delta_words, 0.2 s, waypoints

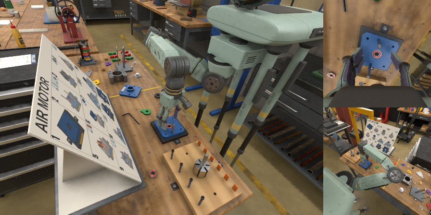R 66 489 508, 0 100 0, 72 0 69, 74. Base. Camera 524, 4 64 77, 100 -7 0

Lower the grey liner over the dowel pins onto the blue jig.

R left 25 up 15 away 33 cw 2 open 35 B500500500
